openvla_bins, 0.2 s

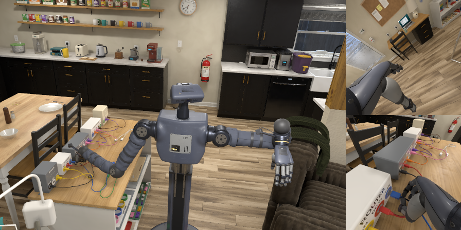R -712 358 1957, -53 78 33, 9 -33 94, 0, tips 17 36 106, 19 53 108, 7 44 68, -10 41 60, -21 40 54. L 461 271 1192, -4 91 42, 11 -41 90, 96, tips 15 12 123, 21 -106 124, 4 -106 125, -13 -107 122, -28 -104 102. Base. Camera 1198, 4 -91 -42

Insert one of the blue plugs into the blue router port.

125 128 128 128 128 128 0 128 132 126 129 125 126 128 128 127 128 129 127 128 129 128 128 128 128 128 128 128 255 128 128 128 128 128 128 128 128 128 128 128 128 128 128 128 128 128 128
